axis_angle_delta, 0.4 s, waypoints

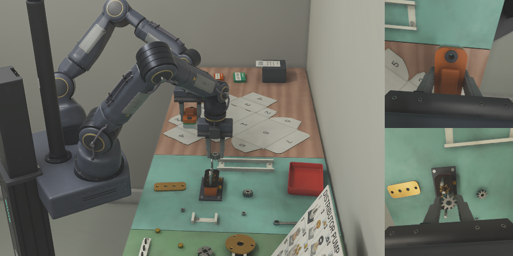R 408 -296 989, -1 0 -100, 82 -57 -1, 31. L 461 -35 998, 0 0 -100, -82 57 0, 48. Base. Camera -436 -1711 1911, 42 79 -45, 87 -49 -3

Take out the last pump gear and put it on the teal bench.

right position: 7.5 -3.8 -3.8; rotation: -0.17 -0.49 -0.86 0.3; gripper: 0.1
left position: 0.1 0.0 0.1; rotation: -0.07 0.63 0.78 0.6; gripper: 3.8
base: 0.0 0.0 0.1
